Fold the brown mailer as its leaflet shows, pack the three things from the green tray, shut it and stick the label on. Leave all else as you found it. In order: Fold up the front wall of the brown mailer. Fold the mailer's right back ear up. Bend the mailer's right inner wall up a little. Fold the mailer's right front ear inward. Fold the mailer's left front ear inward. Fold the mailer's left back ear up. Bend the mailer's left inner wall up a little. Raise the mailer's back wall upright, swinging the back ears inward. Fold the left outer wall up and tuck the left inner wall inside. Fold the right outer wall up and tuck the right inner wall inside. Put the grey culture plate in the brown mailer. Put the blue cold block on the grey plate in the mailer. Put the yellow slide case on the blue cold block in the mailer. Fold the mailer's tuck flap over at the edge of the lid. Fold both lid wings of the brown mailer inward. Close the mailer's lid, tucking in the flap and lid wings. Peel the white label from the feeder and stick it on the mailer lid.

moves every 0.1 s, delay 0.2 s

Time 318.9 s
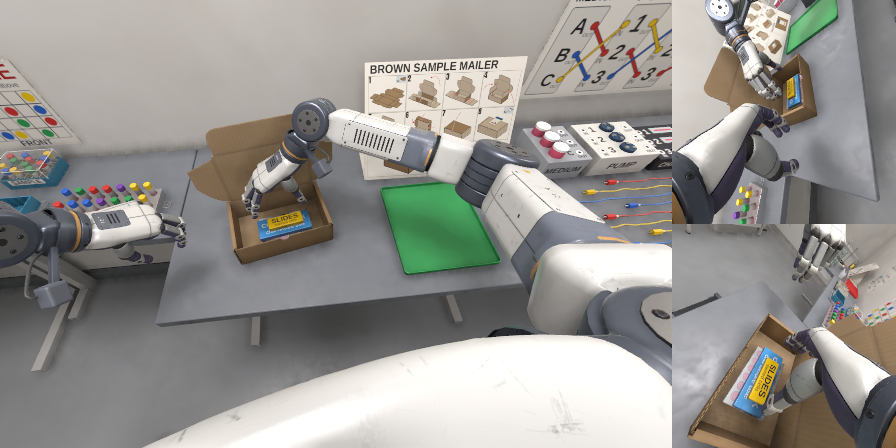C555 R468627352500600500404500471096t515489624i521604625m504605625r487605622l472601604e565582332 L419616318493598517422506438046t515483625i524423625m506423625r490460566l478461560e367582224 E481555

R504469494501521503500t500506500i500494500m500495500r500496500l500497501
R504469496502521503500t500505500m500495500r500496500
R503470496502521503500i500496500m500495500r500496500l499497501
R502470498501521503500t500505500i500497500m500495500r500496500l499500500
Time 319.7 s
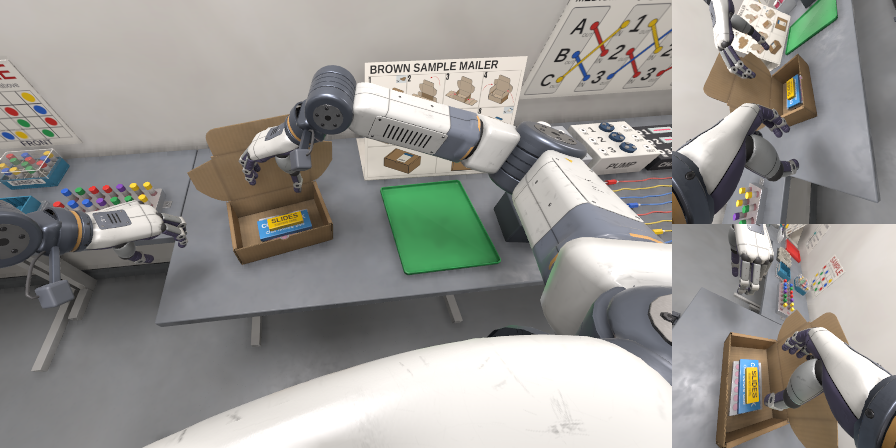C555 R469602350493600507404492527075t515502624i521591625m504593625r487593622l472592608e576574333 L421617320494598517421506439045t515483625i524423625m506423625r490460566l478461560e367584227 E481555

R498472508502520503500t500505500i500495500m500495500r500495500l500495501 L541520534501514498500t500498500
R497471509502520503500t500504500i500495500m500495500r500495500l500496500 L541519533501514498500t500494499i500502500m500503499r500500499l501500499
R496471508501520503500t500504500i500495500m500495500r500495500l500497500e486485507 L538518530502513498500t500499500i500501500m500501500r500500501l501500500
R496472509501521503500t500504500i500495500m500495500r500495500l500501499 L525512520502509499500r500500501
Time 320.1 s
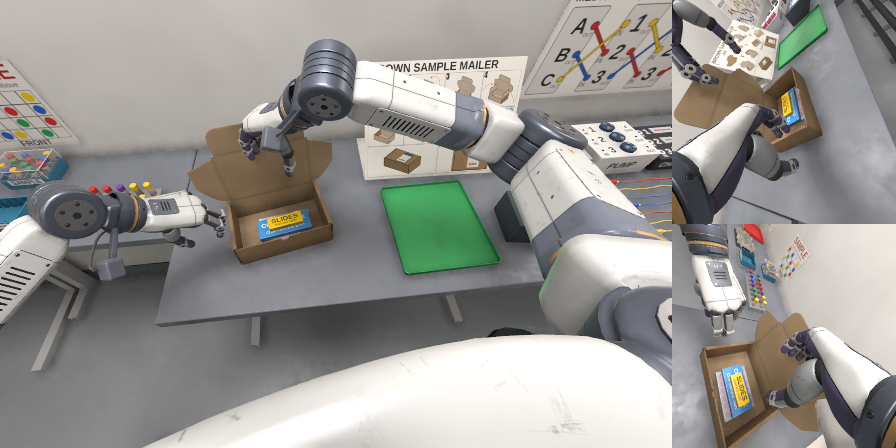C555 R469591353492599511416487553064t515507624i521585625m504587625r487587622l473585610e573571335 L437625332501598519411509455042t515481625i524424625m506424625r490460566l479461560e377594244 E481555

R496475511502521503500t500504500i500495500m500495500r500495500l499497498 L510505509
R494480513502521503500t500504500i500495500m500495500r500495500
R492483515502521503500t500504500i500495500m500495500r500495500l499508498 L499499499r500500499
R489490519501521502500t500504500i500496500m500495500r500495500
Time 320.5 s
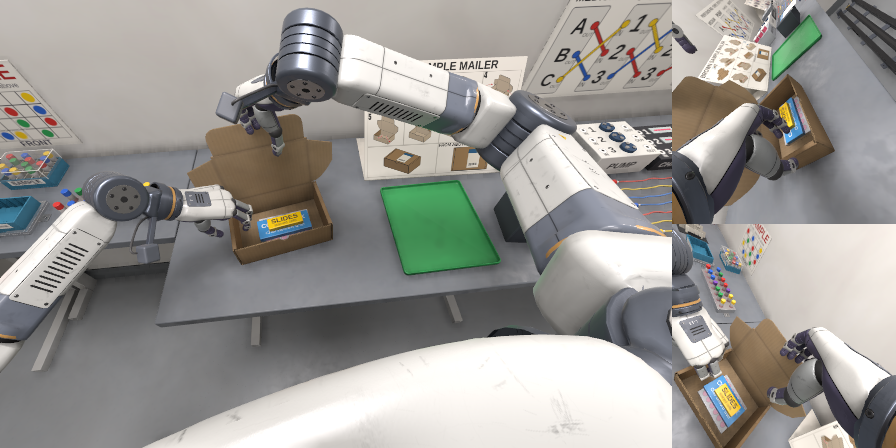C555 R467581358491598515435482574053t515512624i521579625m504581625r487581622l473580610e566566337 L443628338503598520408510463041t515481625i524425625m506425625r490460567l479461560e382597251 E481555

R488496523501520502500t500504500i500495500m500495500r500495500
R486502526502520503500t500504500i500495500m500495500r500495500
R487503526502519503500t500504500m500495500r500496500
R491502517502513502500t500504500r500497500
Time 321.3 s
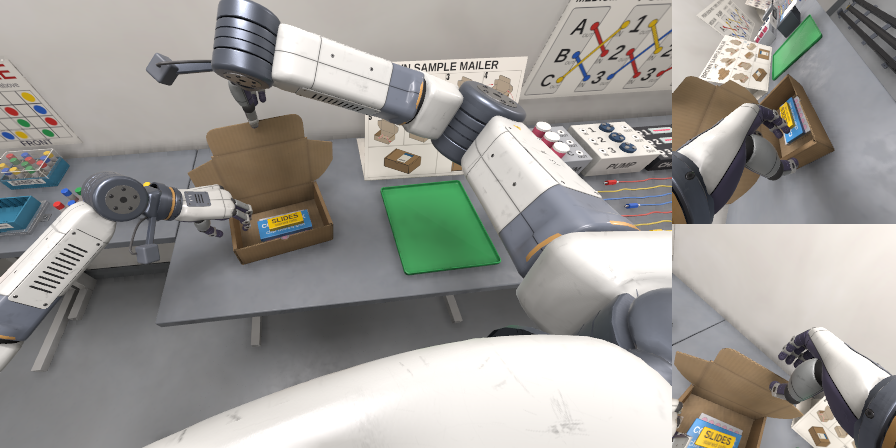C555 R460579371493597522470477593036t515520624i521571625m504572625r487572622l472591609e551564339 L443628338503598520408511463041t515481625i524425625m506425625r490460566l479461560e382597251 E481555

R499506500t500504500i500498500m500496500r500496500l500494501 L499508500
R498516500t500499500i500501500m499500500l500488500e501506499 L498522500500499500500
R498524500t500508498i500495499m500498499r500493500l500484500e504508499 L498533500
R499525500t500503500i500496500m500496500l500498499e504510498 L499536500
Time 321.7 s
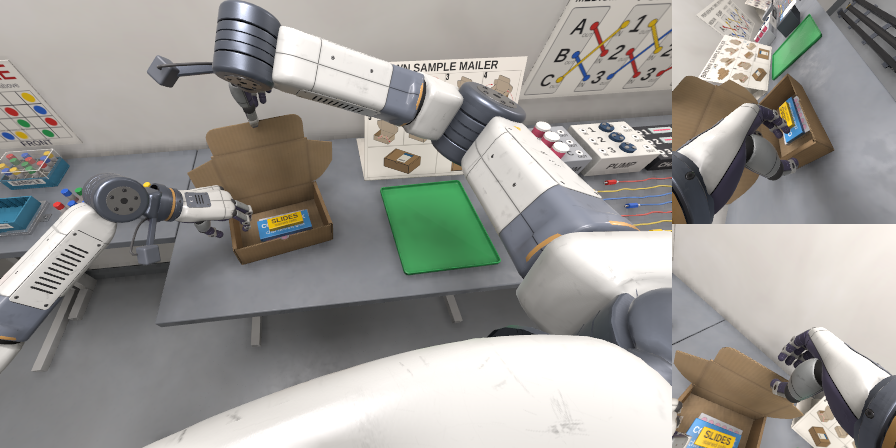C555 R460581371493597522470477593030t515524624i521569625m504569625r487569622l472582610e551565339 L443631338503598520408511462041t515481625i524425625m506425625r490460566l479461560e382598250 E481555

R500520500r500495500l500497499 L500532500
Rt500501501i500497501r500495500l501495499 L501525500
R501503497504499501500t500502500i500496500m500496500r500495500l501495500 L501517499
R502501493511500503500t500504500i500495500m500495500r500494500l500495500 L500510499
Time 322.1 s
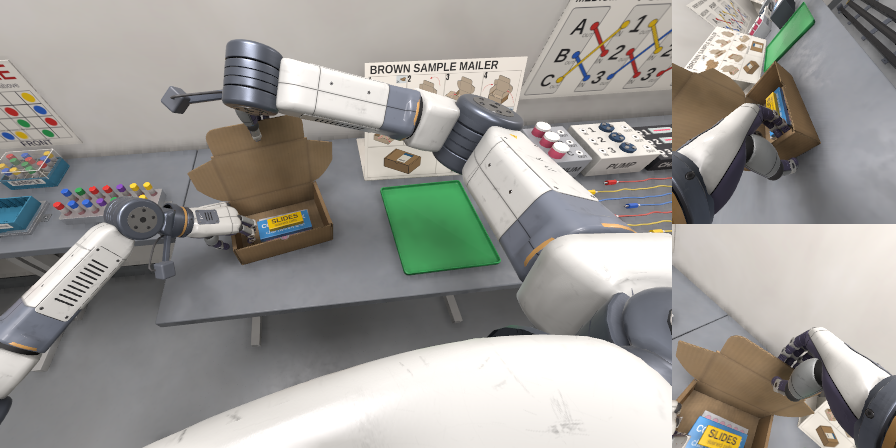C555 R460589371493597522470477593023t515527624i521565625m504565625r487563622l472573609e552568338 L443644338503598520408511462041t515481625i524425625m506425625r490460565l479461560e384602248 E481555

R503504490517500506500t500504500i500495500r500494500l500495500 Lr500500503
R503504490520500507500i500495500m500495500r500494500l500495500
R503505490521500507500t500503500i500495500m500495500r500494500l500495500
R502506490521500507500t500504500i500495500m500495500r500499499l500495500 Lr500500504
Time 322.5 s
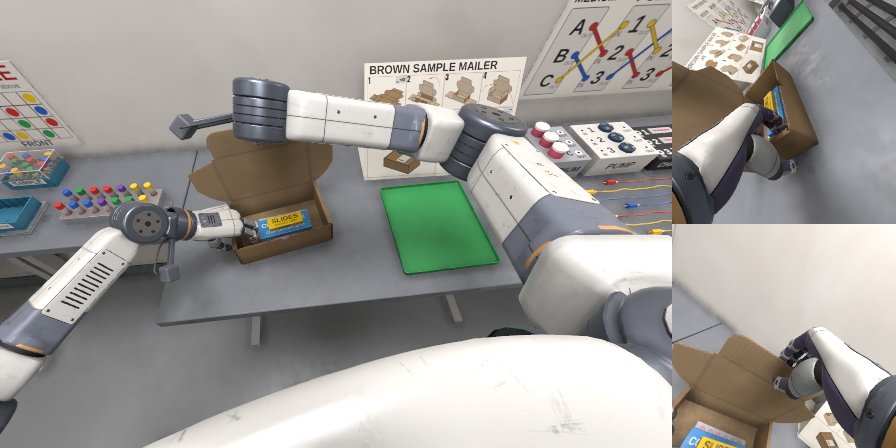C555 R461589368487590540472457586013t515531624i521559625m504560625r487557622l472566609e556573337 L443644339503598522408511462041t515481625i524425625m506425625r490460563l479461560e385603248 E481555

R503508491520500507500i500495500m500495500l500495500e508514495
R503509492520500506500t499504500i500495500m500495500l500495500e507514495 Lr500500505
R502510492520500506500t499499500i500499500m500495500l500499500e505514495
R502514492520500507500t501510497i500493497m500499499 Lr500500505
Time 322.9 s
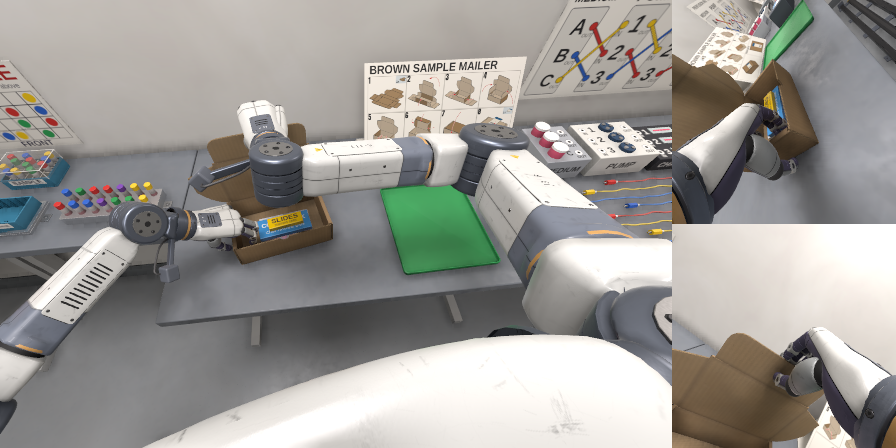C555 R461590365479574564477433570005t515534624i521555626m504554625r487555621l472561609e559578335 L443644339503597522408511462041t515481625i524425625m506425625r490459564l479461560e384603248 E481555

R502519494520500507500t503522492i499486494m500497497r500498499l501499500 Lr500500505
R502525496520501506500t504531486i498481491m500495495r501497499 Lr500500506
R501531500519501506500t504526488i498483492m501493496l501497499e497521491 L499509499r500501506
R498536506517500505500t503522490i496483492m501490495r501496498l500497499e494520491
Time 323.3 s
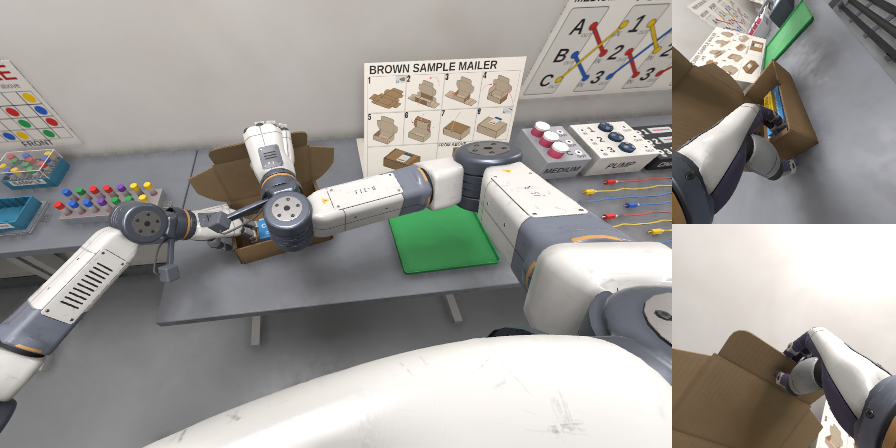C555 R462594362473551581484414549000t515541622i523553625m504554625r487556621l472561610e560586333 L443644339503597522408511462041t515481625i524425625m506425625r490460565l479461560e384603248 E481555

R497537507512500503500t501510497i494489496m501494498r500497499l500499500e493517492
R498531505t499498501i498498500m499499500r499500500l500502501
R499523500t499499500i497501500m499501500r499504501l500505501
R499522500t499496500i499501499m499500499r500504500l500506500 Lr499500505
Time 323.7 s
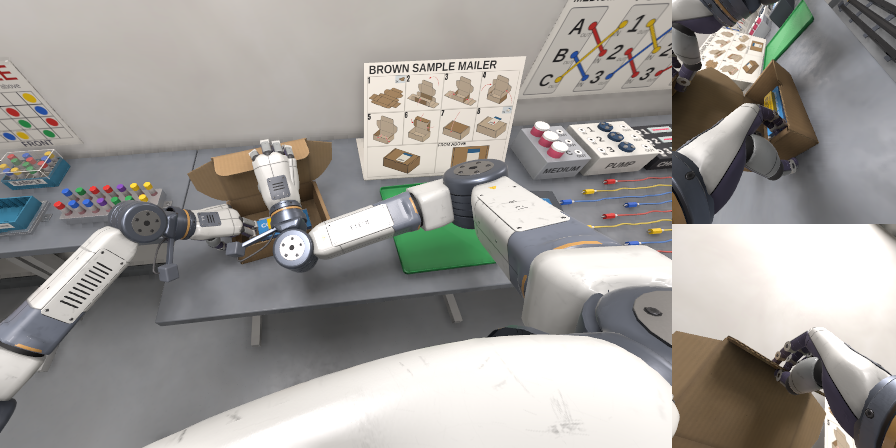C555 R462602363470532590491405530003t516540623i526557627m504558626r487556621l473560609e558591330 L442644339503597522408511462041t515481625i524425625m506425625r490461565l479461560e384603248 E481555

R499521503t500501499i498494498m500494497r501499499l500502500
R498522507t500501499i498495498m501493497r500500499l500502500
R496525513t500491500i498506498m501502497r500508500l500509500 Lr500499505
R494529519t500487500i498507497m501502496r501508499l500508500
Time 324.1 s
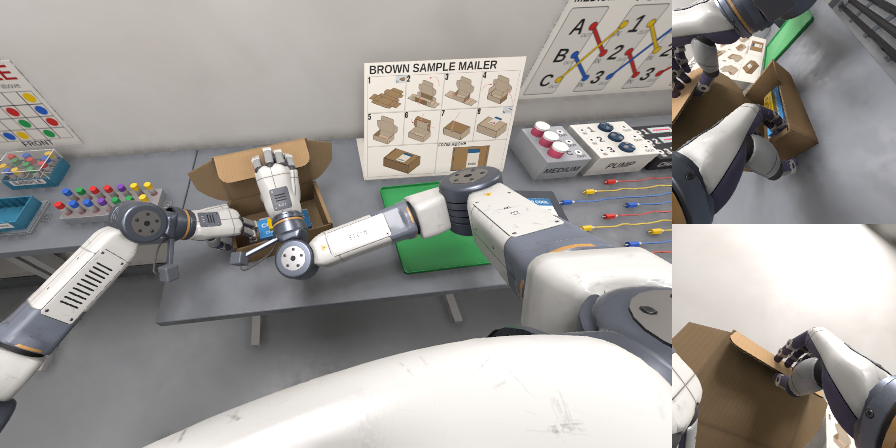C555 R462607362470531590490405530018t515534624i526565628m503568628r487562622l473564610e558594329 L443644339503597522408511462041t515481625i524425625m506425625r490461566l479461560e384603248 E481555

R493525524t500486500i496507497m501503497r501510499l500508500e492502499
R493519526t500494500i497506497m501500497r500506500e491499501
R494513522i496503498
R496508514t500501501i499500501
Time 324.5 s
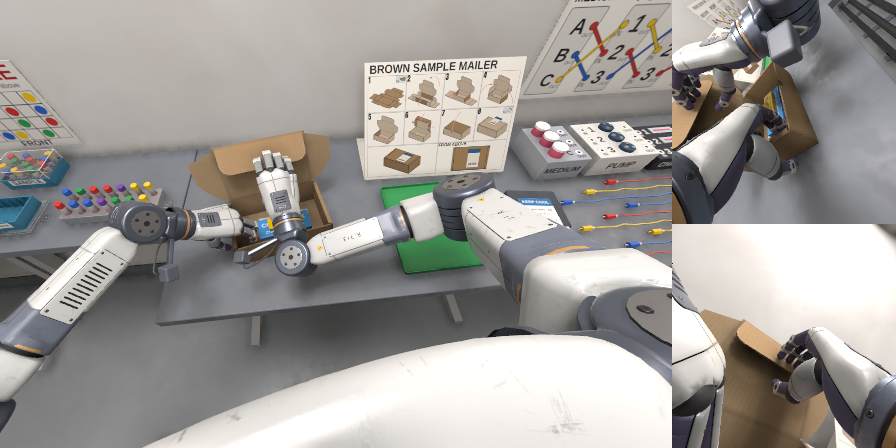C555 R460615369470533590490406531037t515521624i522572624m504575625r488571621l473573610e555595328 L443644339503597522408511462041t515481625i524425625m506425625r490460566l479461560e384603248 E481555

Rm500496499
Rm500496500
Ri501497501m500499501
Rm500500502
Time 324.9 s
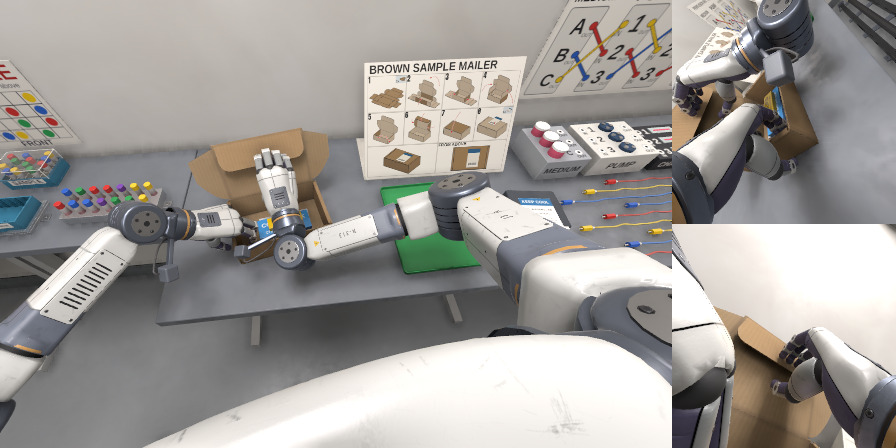C555 R459617371470534589490406532035t515522625i521574625m504571623r487572622l473574610e554595328 L443644339503597522408511462041t515481625i524425625m506425625r490460566l479461560e384603248 E481555

R500502502t500499500m500502502l500501500
R504497490m499502502 Lr501499505
R508492476m499503502r500501500 L499507499
R511489467i499500500e512501499 L499492499
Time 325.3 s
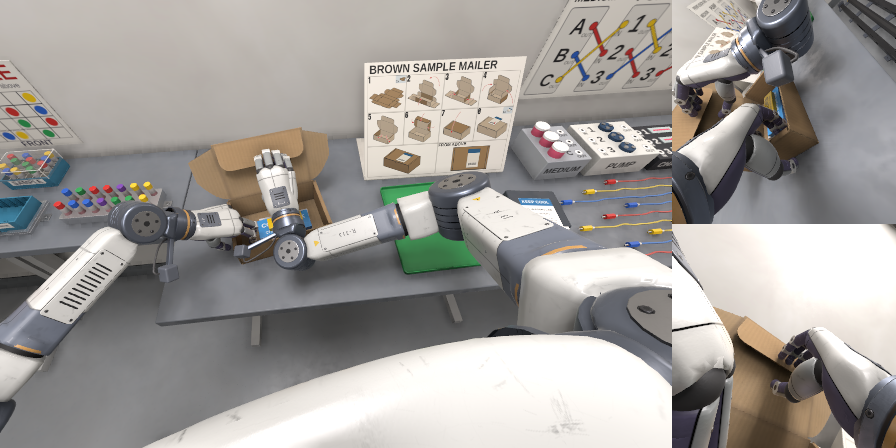C555 R460616370470534589489406532035t515522625i522571626m504571625r487572622l473574610e555595327 L443644339503597522408511462041t515481625i524425625m506425625r490460565l479461560e384603248 E481555

R512490465499500500500t500498500i499503500m500504500r500502500l499503500e510501498 L499474499
R513496462495500498500e510503497 L498459501
R514500460491499497500t500498500i500503500r500502500e511505495 L493453500r499500497
R511497468489496494500 L482455497r499500496
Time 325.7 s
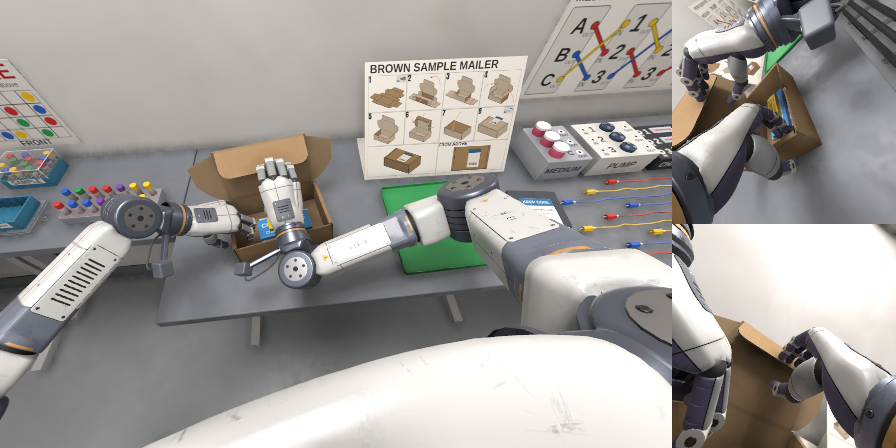C555 R465613355471536588488407535040t515520625i521574626m504576626r487574622l472577610e559596326 L442635337503598521408511462041t515481625i524425625m506425625r491459570l479461560e383599248 E481555

R508490481488492492500m500499500 L473459497r499500498
R504483491488489490500 L478475498r500500498
R503480496488487490500 L490491499
R502477498488486490500e524464513
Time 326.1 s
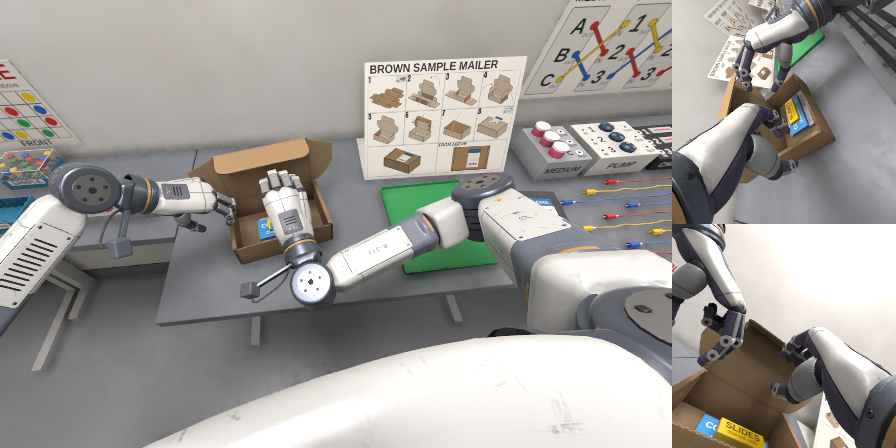C555 R468610346468553578475415547041t515519625i521575626m504576626r487575622l472577610e567593327 L435620337503598521408511462041t515481625i524425625m506425625r490459567l479461560e378593248 E481555

R502477499487486489500
R501477499487486489500
R501477500487486489500
R501478503488486489500
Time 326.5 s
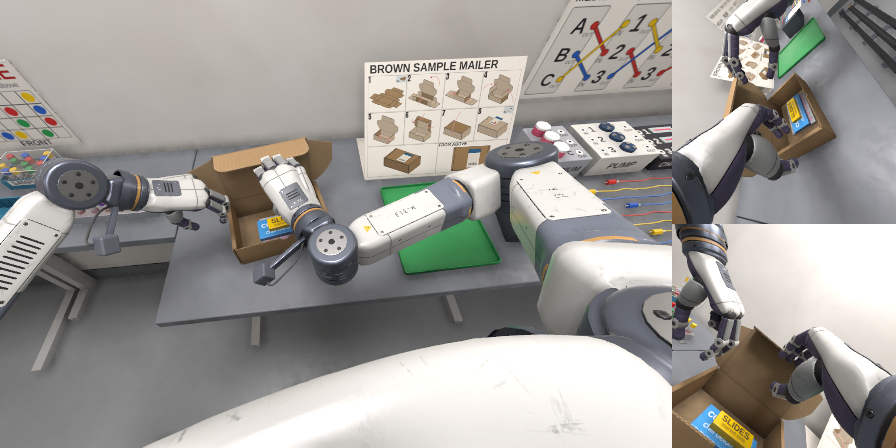C555 R468602344464570561454429554041t515519625i521575626m504575626r487575622l472577610e575578332 L434620336503598520408511462041t515481625i524425625m506425625r490459566l479461560e377592248 E481555

R501479505488486489500
R500480508487486490500e516455502
R500480509487487490500e512453501
R500480511487487489500
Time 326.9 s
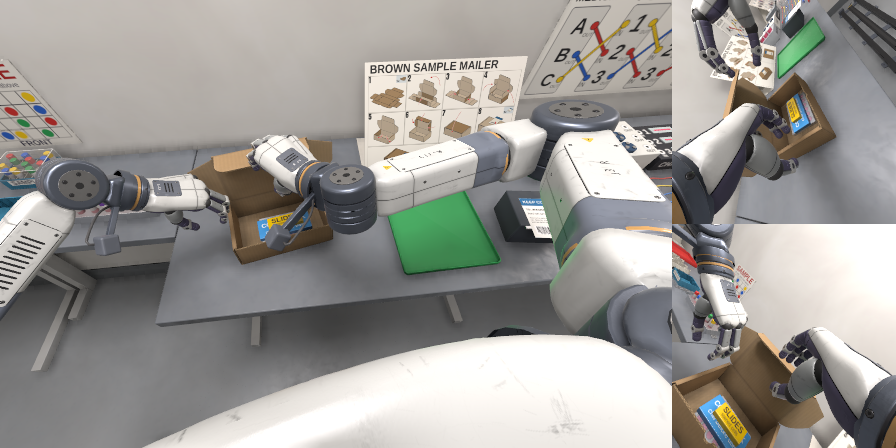C555 R469594345465584541434447553041t515519625i521575626m504575626r487575622l472577610e583562333 L434620336503598520408511462041t515481625i524425625m506425625r490459566l479461560e377592248 E481555

R500481513487486489500 L500500500
R500481514487486489500
R499482512488487490500
R499487508491492494500
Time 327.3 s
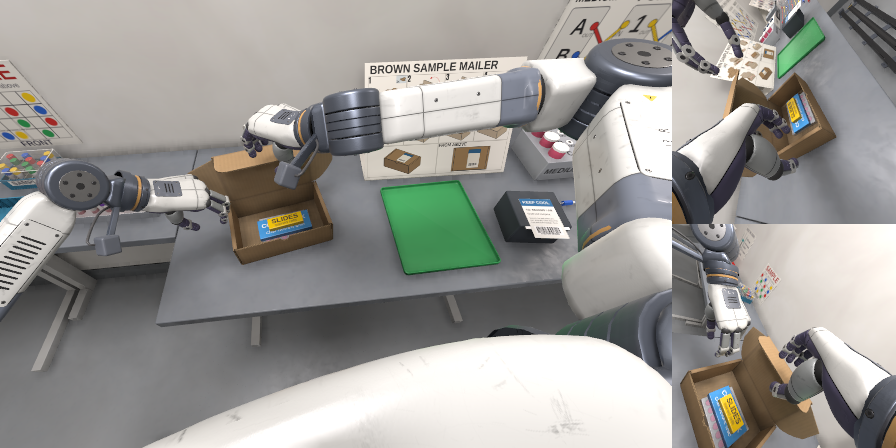C555 R469587349473594521419466547041t515519625i521575626m504575626r487575622l472577610e585544333 L434620337503598520408511462041t515481625i524425625m506425625r490459566l479461560e377592248 E481555

hold
hold
R501500500500500500500
hold
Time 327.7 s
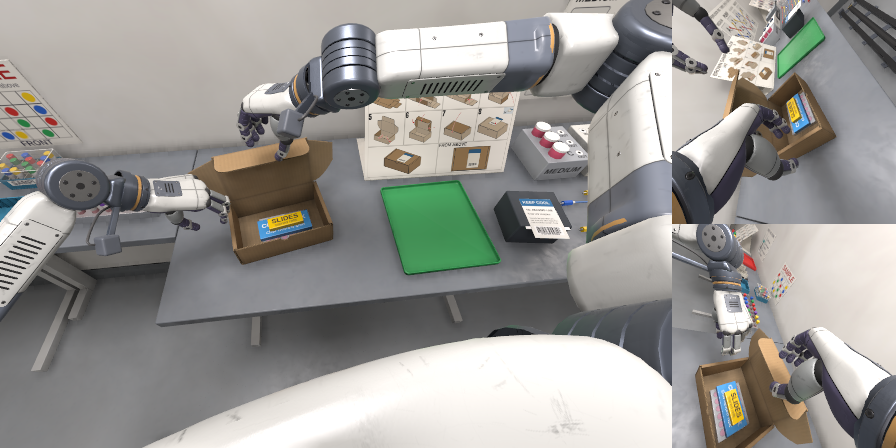C555 R469584351477597511414474543041t515519625i521575626m504575626r487575622l472577610e584538333 L434620337503598520408511462041t515481625i524425625m506425625r490459566l479461560e377592248 E481555

hold
Rt500499500i500502500
Rt500492501i501509501m500504500r500494498l501499499
Rt500481501i502518501m501515501r501480487l503484496
Rt500474499i503526499m502525500r502465464l506466481
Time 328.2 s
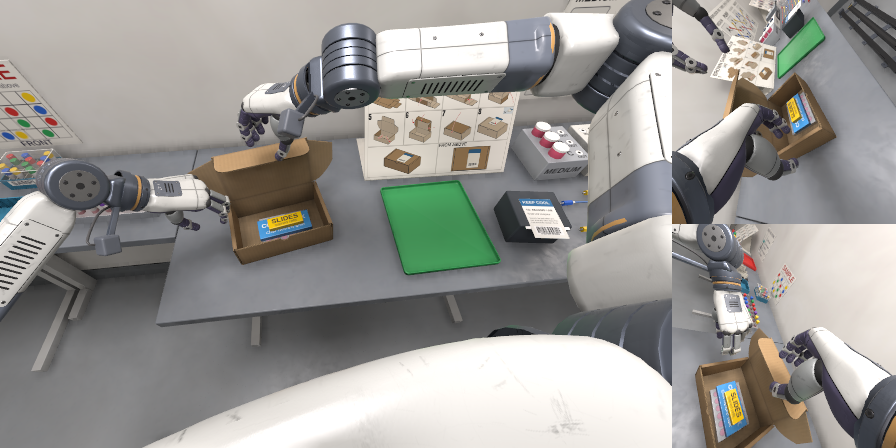C555 R469583351477597512414474543044t515518625i521577626m504576626r487574621l472577609e584538333 L434620337503598520408511462041t515481625i524425625m506425625r490459566l479461560e377592248 E481555

Rt501477497m502526499r503471455l506465463
Rt501485497i501511498r502485462l505478458
Ri500505498m501508499
Ri500503499r500500494
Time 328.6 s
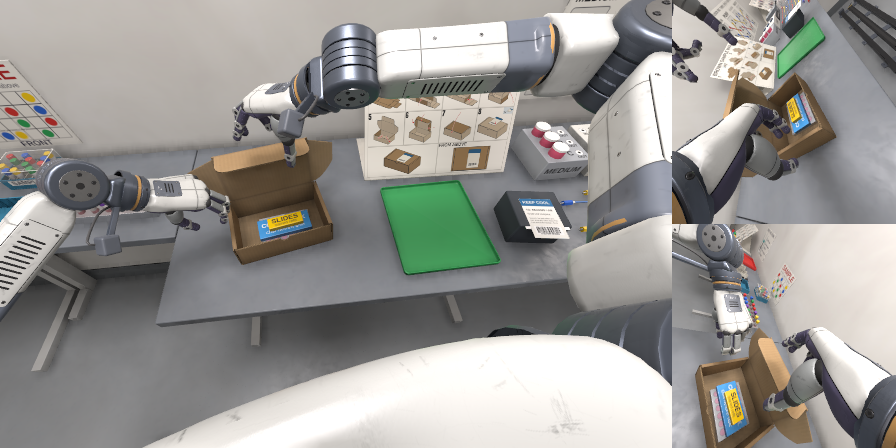C555 R469584351477597512414474543096t515491623i524603625m506604626r490539576l479539575e584538333 L434620337503598520408511462041t515481625i524425625m506425625r490459566l479461560e377592248 E481555

Rr500500498
Rr500500498l500500498
Rr500500498l500500498
R509501507r500500498 L497485498
R523502517l500500499 L493464495
R534502526r500501499l500500499 L490448493
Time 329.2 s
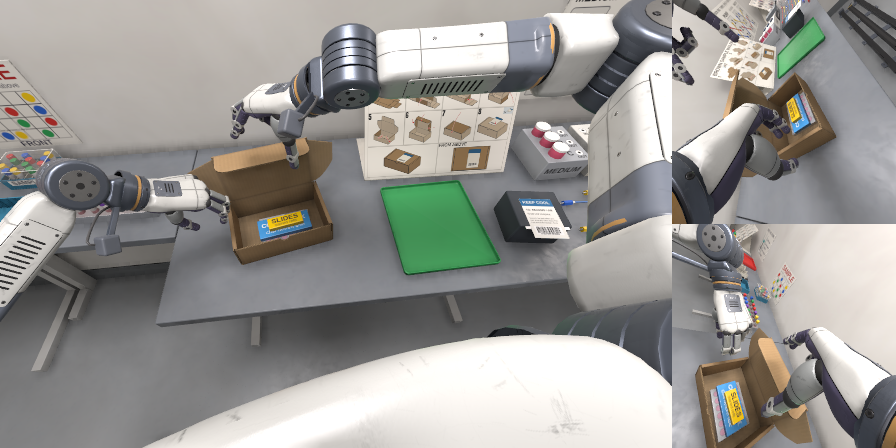C555 R469584351477597512414474543096t515488623i524606624m506606625r490539568l479538562e585538332 L434620336503598520408511462041t515481625i524425625m506425625r490459566l479461560e377592248 E481555

R537502527r500501499 L491445492
R536502527l500501499 L490445492
R534503527r500501499e523501486 L489446493t500502500i500498500m500498500
R525504522501494501500e516504490 L491462498500503498500t500503500i500497500m500497500
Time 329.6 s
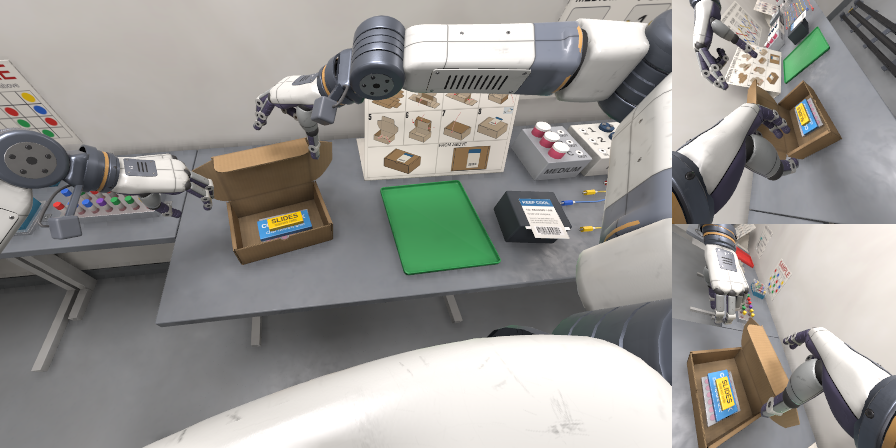C555 R482584361476596512414474543096t515488623i524606624m506606625r490540567l479538561e596540327 L430600334503598521408511462041t515481625i524425625m506425625r490459566l479461560e373584249 E481555

R514504514503487503500t500501500i500499500m500499500 L496483506501506495500i500498500m500498500
R505505509504482505500 L499499512502508494500t500505500i500496500m500496500
R502505509504480506500 L499505514502509493500t500502500i500498500m500498500
R502505509504480507500 L498505514503509493500t500505500i500494500m500495500
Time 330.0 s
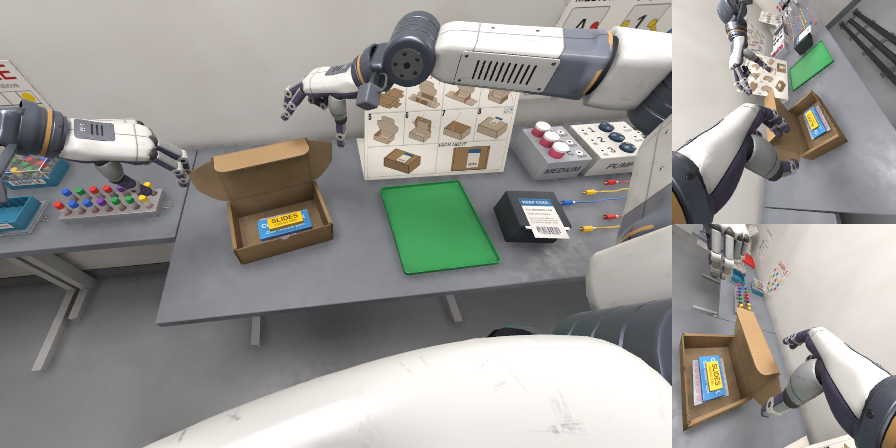C555 R490586368473596511410471533096t515488623i524605624m506606625r490540566l479539560e601544324 L428587334508597521407515467046t515484625i524423625m506422625r490459566l479461560e373581253 E481555

R502505508504479507500t500501501i500499501m500498500 L498504514503509493500t500502500i500498500m500499500
R502506507504479506500t500500501i500500501m500499500 L499503513503508494500t500506500i500494500m500494500
R502506507504479506500t500501501i500499501m500499500 L499504513502508494500t501502500i500499500m500498500
R502506507505480506500 L499504513502509494500t501507500i500494500m500493500
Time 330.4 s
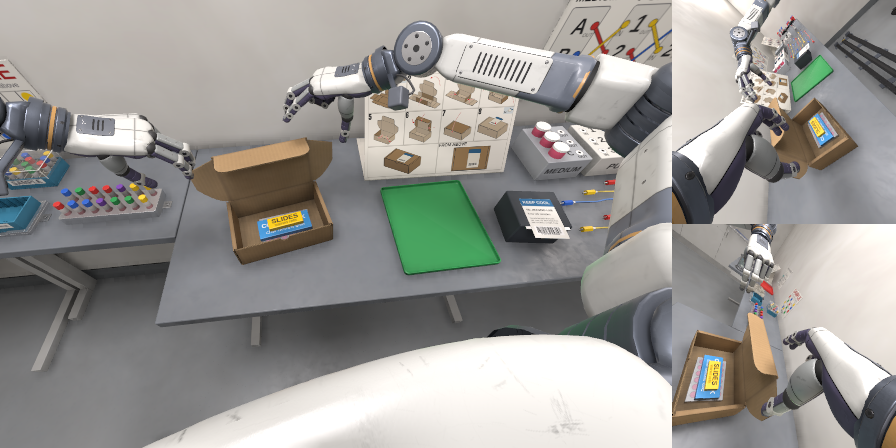C555 R491587371462592507408461506096t515489623i524605625m506604625r490540566l479539560e599554325 L428589339519595523405524479055t514488625i524418625m506418625r490459566l479461560e376583256 E481555

R502505508505480506500 L499504514503509494500t500502500i500498500m500498500
R502505508504480506500 L499504514503509494500t500507500i500493500m500493500
R501505508504480506500m500499500e476512511 L499504514503509493500t500503500i500497500m500498500
R501506508504480506500e474507512 L499503514503509493500t500507500i500493500m500493500
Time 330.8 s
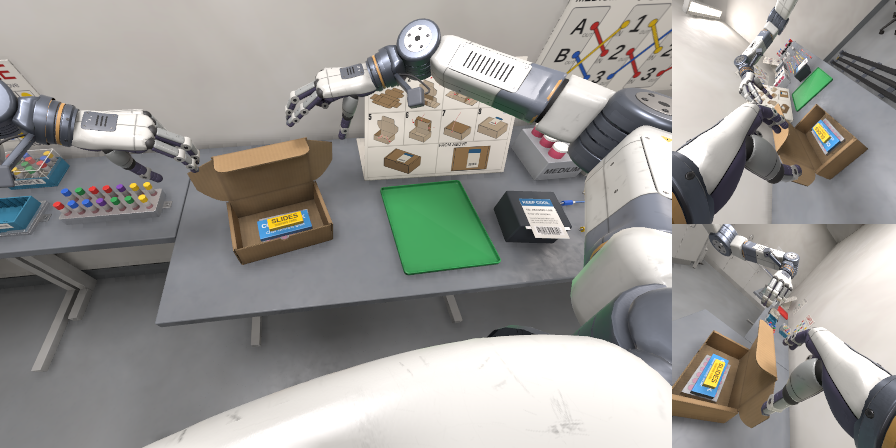C555 R491589374453588500413455479096t515490624i524604625m506604625r490540566l479539560e593562328 L428590345530592523406533492065t515493625i524413625m506413625r490459566l479461560e381585262 E481555

R501506508504480506500t500501500i500499500 L499503513503508494500t500503500i500497500m500497500
R502506509504480506500m500499500 L499504513502508494500t500507500i500494500m500493500
R502505509504480506500e461510512 L499504514502509494500t500503500i500497500m500497500
R501506509504480506500e456508512 L499504514503509494500t500506500i500494500m500494500
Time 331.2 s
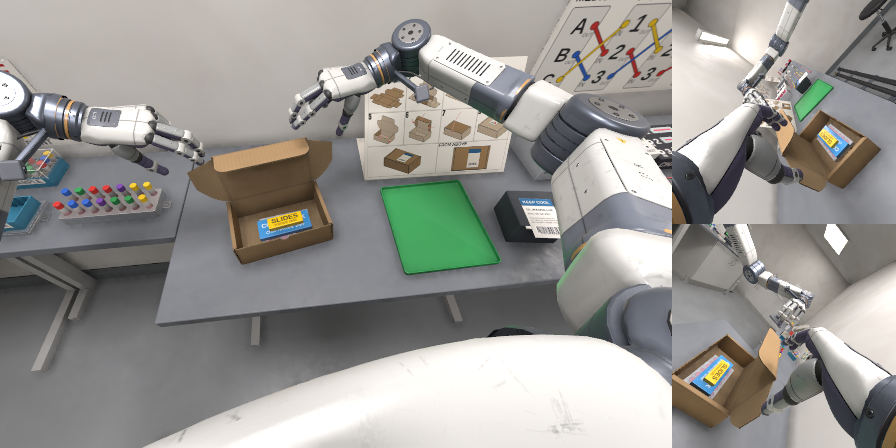C555 R492591377447584491427449454096t515491624i524603625m506603625r490540566l479539560e582565333 L428591350541588523409541504077t515499625i524407625m506407625r490459566l479461560e386585269 E481555

R501507508504480505500 L499504514503509494500m500497500
R501504506503485504500 L499504514503509494500t500506499i500494500m500494500
L499504514502508494500
L500503509502506496500
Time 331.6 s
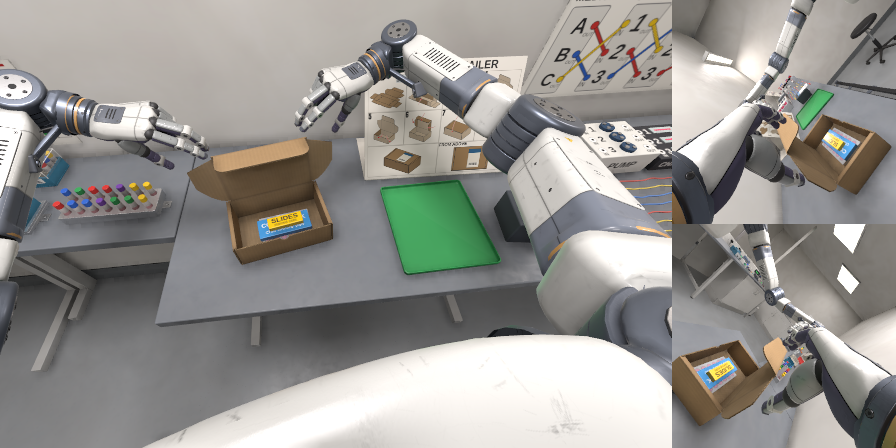C555 R492593380444580481447447434096t515491624i524603625m506603625r490540566l479539560e565567337 L428593355552583520414549517089t515505625i524401625m506402625r490459566l479461560e392581278 E481555

L501500504501503498500
hold
hold
hold
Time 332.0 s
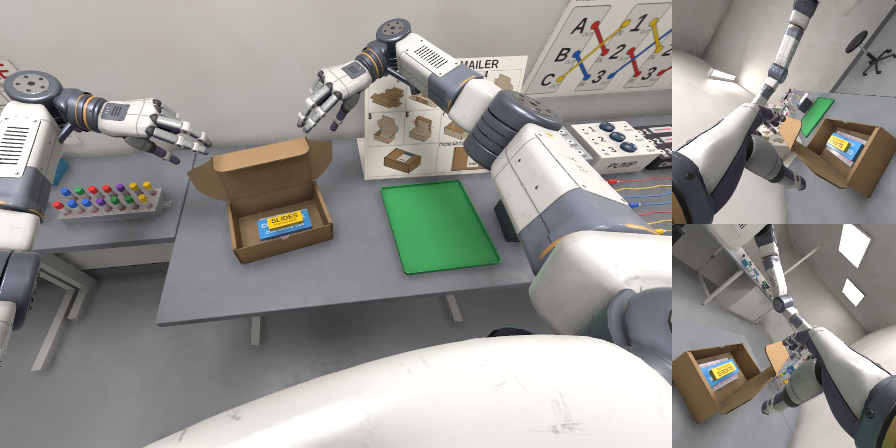C555 R492593380444580479449447432096t515491624i524603625m506603625r490540566l479539560e564566337 L428593358557580517419553524096t515509624i524398625m506398625r490459566l479461560e396579282 E481555

hold
hold
hold
hold
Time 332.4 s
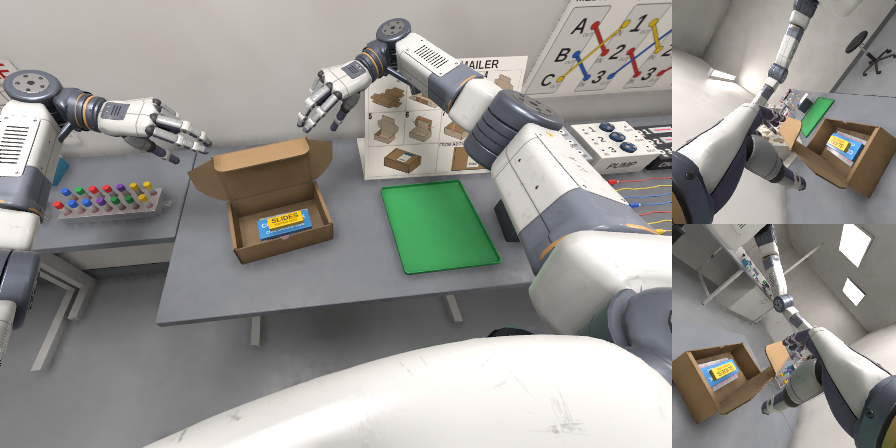C555 R492593380444580479449447432096t515491624i524603625m506603625r490540566l479539560e564566337 L428593358557580517418553524096t515509624i524398625m506398625r490459566l479461560e396579282 E481555

R495509497501500499500 L506509502500501500500
R490518494502499499500t500503501i500498501 L513517504500501501500t500498501i500502500m500502500
R488521493503499497500m500497500 L515521503501501505500t500493501i499501500l500500499
R491517495505499495500t500504500i500495500m500495500 L512517502502501508500t500496501i500502500m500504500e499503498
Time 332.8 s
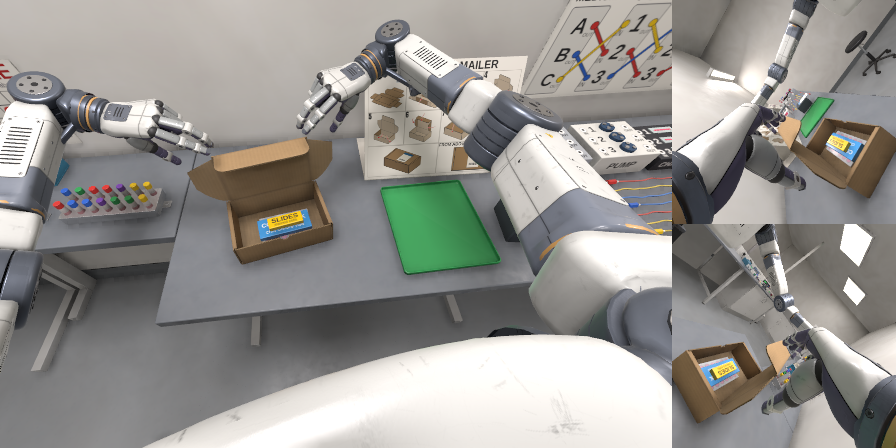C555 R491596379445581480449448431096t515491624i524603625m506603625r490540566l479539560e564568337 L430596359557580517419553525095t515509624i524398626m506398625r490459566l479461560e398580283 E481555

R493513494507500493500t500506501i500497500m500498500r500500499l500500499 L509514499502501510500t500496501m500501500e496501496
R494512494508500492500t499504500m500496500r499500500l500500499 L507512498502500511500t500491501i500505501m500505500r500500497l500499498e497503497
R497509495507502493500m500498500 L505509498501498510500t500501500i500501500m500501500r500501500l500500501e495504494
R499506496505503494500t500507501i500497501m500495500r500500498l500500499 L504506498500497508500t500495501i500503501m500504500r500500499l500500499
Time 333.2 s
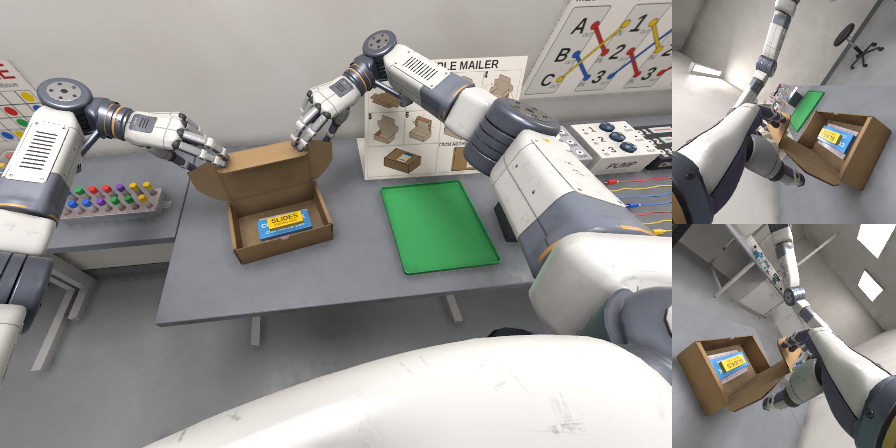C555 R488603377452587487445458427086t515497625i523599626m506599625r490540566l479539559e565569337 L434603359547587518413541527086t515502625i524400626m506401625r490459565l479461559e397581282 E481555

R500503497504505494500t500515501i500492501m500492500r500500497l501500497 L503503498499496507500t501490501i499506501m500506500r500500497l500499498
R500502496504505494500t501515501i500492501m500492500 L503503497499495506500t501487501m500507500r500500497l501500497
R500502496502507495500t501517500i500491501m500491500r500500497 L503503496499493505500t501485500i499508501m500508500r500500497l501499497
R500502495500508497500t501513500m500492500r500500497l501501498 L502502496498492503500r500500497l501499498
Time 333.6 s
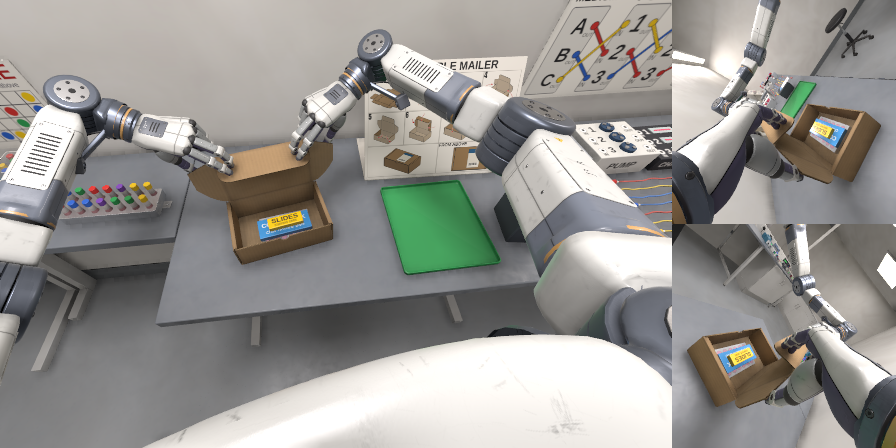C555 R487605376459591495438468428069t514508626i523592627m506593625r490540563l479539557e570568336 L435605358537591520408532522072t515493627i523407627m506406625r490460563l479460557e394583279 E481555

R500501494499509498500t501511499i500494500m500491500l501501498 L502501495498491502500t501500500i500499500m500503500l500500498
R500501494498509498500t502510498i500495499m499491499r500500497l500500498e516497496 L503501495498491501500t501503499i501498499r500499498l500500498
R500501493498509498500t503510498i500495499m499491499l500500498 L504501495498491500500i501499499l500500499
R499500493498509499500t503513497i500492498m499487498r500501497l500500498 L504501495497491499500t502500499m499502500
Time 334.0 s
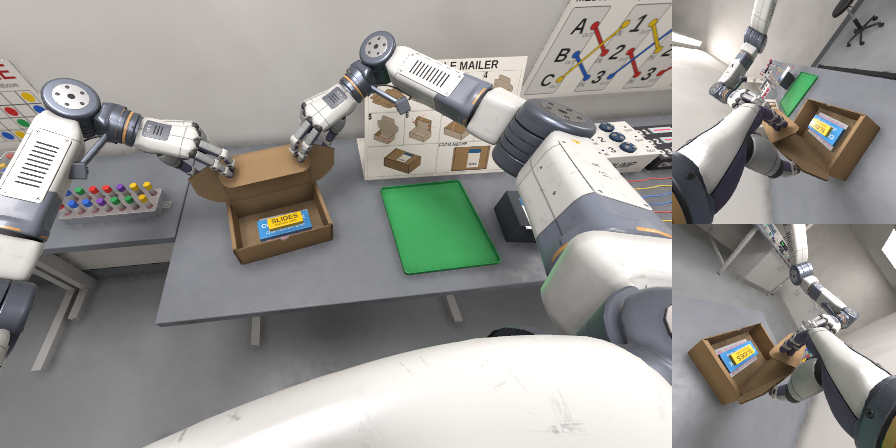C555 R488605374462593499430470435056t513516625i523585627m507588625r490540560l479540554e576568334 L436605356531593522405529510066t513489626i523409627m507409625r490460560l479460554e391585274 E481555

R499500494497509500500t503509498m499488499l500501498 L504501495497491498500t502496500i500503500m499504500
R499500494497509501500t502507499 L504501495498491498500t502493500i500505500m499506500
R500501494497509502500t502502500i500501500m499495500r500500501l500500501 L505501496499492497500t503491499i500505499m499506499
R499501494497508503500t502496500i500504500m499499500r500500504l501498503 L505500496499493495500t503489499i500505499m499506499r499499499
